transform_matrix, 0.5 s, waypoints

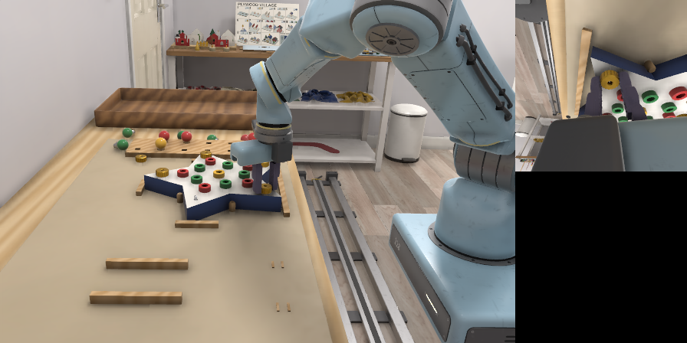R 437 -71 822, 0 -1 -100, 89 46 0, 23. Base. Camera 497 737 1181, -4 -92 -38, -100 3 3
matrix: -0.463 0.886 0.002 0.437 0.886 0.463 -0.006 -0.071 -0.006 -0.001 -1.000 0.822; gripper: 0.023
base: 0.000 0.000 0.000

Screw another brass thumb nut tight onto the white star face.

matrix: -0.455 0.890 0.001 0.436 0.890 0.455 -0.001 -0.071 -0.001 0.001 -1.000 0.822; gripper: 0.038
